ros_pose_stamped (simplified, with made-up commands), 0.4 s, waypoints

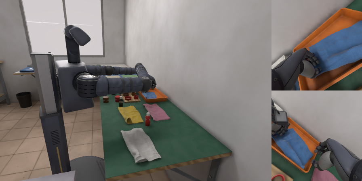R 656 34 138, 7 3 -100, 99 -16 7, 26, tips 15 27 124, 21 67 125, 4 68 125, -13 67 122, -28 70 109. L 744 230 22, -21 2 -98, -92 34 20, 11, tips 15 -34 124, 21 -60 125, 4 -60 125, -12 -61 122, -27 -63 109. Base. Camera -88 -931 522, 50 80 -33, 85 -52 3
right_pose: {position: {x: 0.6563, y: 0.0344, z: 0.1383}, orientation: {x: 0.759, y: 0.650, z: 0.037, w: 0.015}}
right_gripper: {position: 0.0257}
right_thumb: {thumb_x: 0.0153, thumb_y: 0.0268, thumb_z: 0.1240}
right_index: {index_x: 0.0208, index_y: 0.0674, index_z: 0.1252}
right_middle: {middle_x: 0.0042, middle_y: 0.0676, middle_z: 0.1249}
right_ring: {ring_x: -0.0128, ring_y: 0.0675, ring_z: 0.1217}
right_little: {little_x: -0.0280, little_y: 0.0695, little_z: 0.1092}
left_pose: {position: {x: 0.7439, y: 0.2304, z: 0.0224}, orientation: {x: 0.571, y: -0.814, z: -0.069, w: 0.078}}
left_gripper: {position: 0.0113}
left_thumb: {thumb_x: 0.0149, thumb_y: -0.0337, thumb_z: 0.1240}
left_index: {index_x: 0.0210, index_y: -0.0598, index_z: 0.1250}
left_middle: {middle_x: 0.0036, middle_y: -0.0601, middle_z: 0.1252}
left_ring: {ring_x: -0.0125, ring_y: -0.0609, ring_z: 0.1218}
left_little: {little_x: -0.0274, little_y: -0.0629, little_z: 0.1092}
base: {forward: 0.0000, left: 0.0000, turn_left: 0.000}

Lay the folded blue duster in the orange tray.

right_pose: {position: {x: 0.6568, y: 0.0346, z: 0.1379}, orientation: {x: 0.759, y: 0.650, z: 0.036, w: 0.014}}
right_thumb: {thumb_x: 0.0154, thumb_y: 0.0267, thumb_z: 0.1240}
right_index: {index_x: 0.0208, index_y: 0.0666, index_z: 0.1252}
right_middle: {middle_x: 0.0042, middle_y: 0.0675, middle_z: 0.1249}
right_little: {little_x: -0.0279, little_y: 0.0697, little_z: 0.1092}
left_pose: {position: {x: 0.7481, y: 0.2394, z: 0.0212}, orientation: {x: 0.571, y: -0.814, z: -0.070, w: 0.078}}
left_gripper: {position: 0.0132}
left_thumb: {thumb_x: 0.0150, thumb_y: -0.0335, thumb_z: 0.1241}
left_middle: {middle_x: 0.0035, middle_y: -0.0641, middle_z: 0.1264}
left_little: {little_x: -0.0273, little_y: -0.0629, little_z: 0.1092}
